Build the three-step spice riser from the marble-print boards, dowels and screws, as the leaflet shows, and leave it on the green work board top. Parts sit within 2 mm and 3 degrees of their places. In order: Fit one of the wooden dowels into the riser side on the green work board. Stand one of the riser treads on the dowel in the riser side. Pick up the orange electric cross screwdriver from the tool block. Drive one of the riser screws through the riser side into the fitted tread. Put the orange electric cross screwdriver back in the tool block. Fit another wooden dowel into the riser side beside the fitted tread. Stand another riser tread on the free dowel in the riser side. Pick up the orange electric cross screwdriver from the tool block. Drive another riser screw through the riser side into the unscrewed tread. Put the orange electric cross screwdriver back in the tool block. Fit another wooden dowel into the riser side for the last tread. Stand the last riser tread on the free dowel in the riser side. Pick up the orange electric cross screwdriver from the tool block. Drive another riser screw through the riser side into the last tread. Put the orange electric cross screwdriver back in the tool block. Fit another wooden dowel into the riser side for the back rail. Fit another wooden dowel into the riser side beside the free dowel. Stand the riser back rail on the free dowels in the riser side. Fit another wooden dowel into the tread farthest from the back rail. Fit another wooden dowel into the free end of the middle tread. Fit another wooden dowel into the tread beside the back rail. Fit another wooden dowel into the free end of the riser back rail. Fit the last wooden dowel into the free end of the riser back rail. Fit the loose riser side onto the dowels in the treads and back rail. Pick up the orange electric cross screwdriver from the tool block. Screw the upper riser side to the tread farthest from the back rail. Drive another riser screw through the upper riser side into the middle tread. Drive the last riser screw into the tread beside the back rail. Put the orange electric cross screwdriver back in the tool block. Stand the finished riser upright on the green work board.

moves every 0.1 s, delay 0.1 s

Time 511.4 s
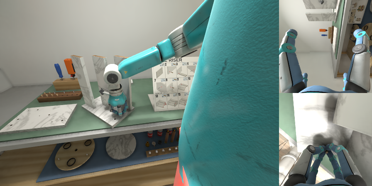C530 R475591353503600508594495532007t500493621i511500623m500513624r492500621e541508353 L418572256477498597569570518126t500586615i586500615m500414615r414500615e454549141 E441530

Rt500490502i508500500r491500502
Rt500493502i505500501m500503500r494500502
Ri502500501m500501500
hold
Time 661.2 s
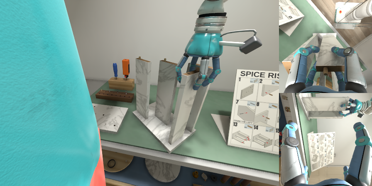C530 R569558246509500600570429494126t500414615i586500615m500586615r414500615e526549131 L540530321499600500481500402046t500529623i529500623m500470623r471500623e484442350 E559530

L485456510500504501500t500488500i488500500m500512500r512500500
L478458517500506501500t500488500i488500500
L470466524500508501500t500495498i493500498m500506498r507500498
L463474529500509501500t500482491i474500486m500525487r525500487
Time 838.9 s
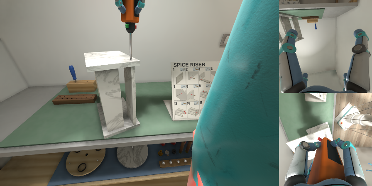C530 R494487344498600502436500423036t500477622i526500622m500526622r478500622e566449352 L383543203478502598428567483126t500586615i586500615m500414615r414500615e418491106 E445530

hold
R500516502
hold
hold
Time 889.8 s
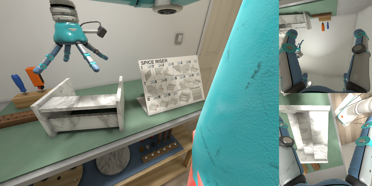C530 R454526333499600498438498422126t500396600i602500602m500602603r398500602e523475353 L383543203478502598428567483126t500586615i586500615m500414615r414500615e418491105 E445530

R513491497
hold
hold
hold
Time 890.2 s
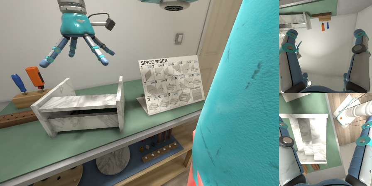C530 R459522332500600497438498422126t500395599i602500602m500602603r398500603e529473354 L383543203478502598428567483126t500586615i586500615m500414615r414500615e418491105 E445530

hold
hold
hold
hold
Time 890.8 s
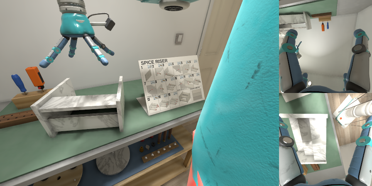C530 R458523332500600497438498422126t500395599i603500602m500602603r398500603e528473354 L383543203478502598428567483126t500586615i586500615m500414615r414500615e418491105 E445530

done
